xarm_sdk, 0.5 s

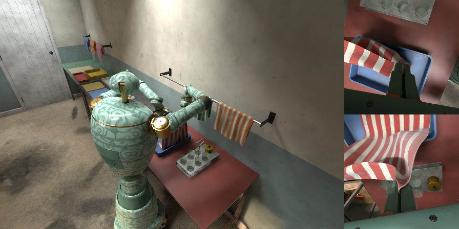R 474 -226 307, -26 -8 -96, 88 -44 -20, 2. L 292 -138 306, 17 -26 -95, -90 35 -26, 2. Base. Camera -636 -635 1084, 75 36 -55, 45 -89 2
right.set_servo_cartesian([473.8, -225.9, 306.7, -168.1, 10.4, 65.8])
right.set_gripper_position(15)
left.set_servo_cartesian([292.0, -138.4, 306.1, -165.0, -10.1, -114.1])
left.set_gripper_position(15)
base.move(0.0, 0.0, 0.0)

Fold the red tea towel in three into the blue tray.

right.set_servo_cartesian([482.3, -205.9, 317.7, -168.4, 10.1, 65.7])
right.set_gripper_position(0)
left.set_servo_cartesian([299.1, -122.1, 323.2, -165.3, -9.5, -115.0])
left.set_gripper_position(0)
base.move(-0.1, -0.2, 0.0)
